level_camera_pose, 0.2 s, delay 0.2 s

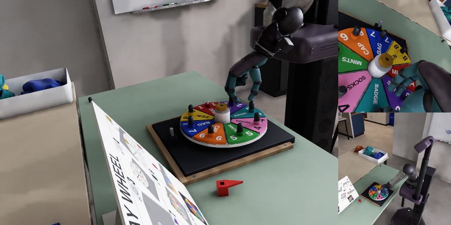R 179 354 748, 1 100 -1, -100 1 10, 24, tips 15 28 123, 24 67 125, 6 67 126, -10 40 66, -21 40 59. Base. Camera 448, -6 45 89, 99 12 0
R545588437501600499400501510024t500500500i500500500m500500500r500500500l500500500 B500500500

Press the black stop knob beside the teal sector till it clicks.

R545589437500600500400500510028t500496503i500501500
